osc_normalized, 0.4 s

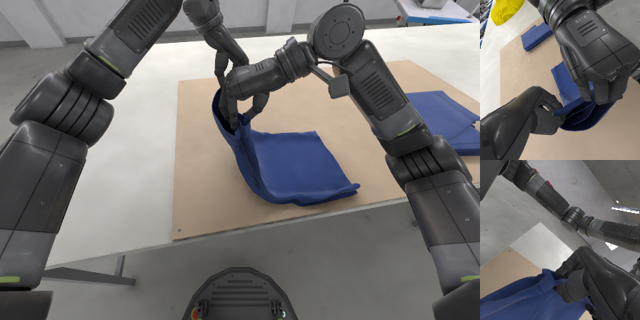R 440 16 211, 4 31 -95, -17 94 30, 0, tips 13 33 123, 21 46 124, 3 46 125, -13 48 121, -28 49 109. L 553 37 211, -13 23 -96, -17 95 25, 0, tips 16 -49 121, 21 -60 125, 4 -59 124, -13 -57 121, -27 -59 110. Base. Head 0 45. Camera 142 4 471, 60 0 -80, 0 -100 0

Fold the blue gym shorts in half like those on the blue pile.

[0.004, -0.013, -0.001, 0.003, 0.001, 0.000, 1.00, 0.000, 0.000, 0.000, 0.000, 0.000, 0.000, 0.000, 0.000, 0.000, 0.000, 0.000, 0.000, 0.000, 0.000, 0.000, 0.003, -0.013, -0.002, 0.003, 0.001, 0.000, 1.00, 0.000, 0.000, 0.000, 0.000, 0.000, 0.000, 0.000, 0.000, 0.000, 0.000, 0.000, 0.000, 0.000, 0.000, 0.000, 0.076, -0.424, 0.005, 0.000, 0.000]
